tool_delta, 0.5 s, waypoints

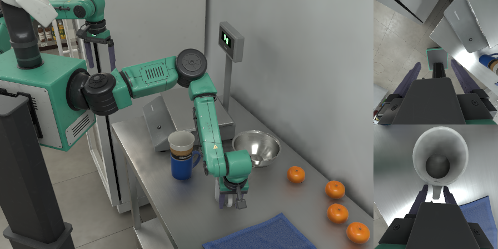R 134 841 748, -1 97 23, 100 0 4, 40. L -314 567 1174, 0 100 0, 95 0 -32, 80. Camera 878, 0 58 82, 100 0 0

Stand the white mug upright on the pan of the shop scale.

R500500500500500500460 L500500500500500500500
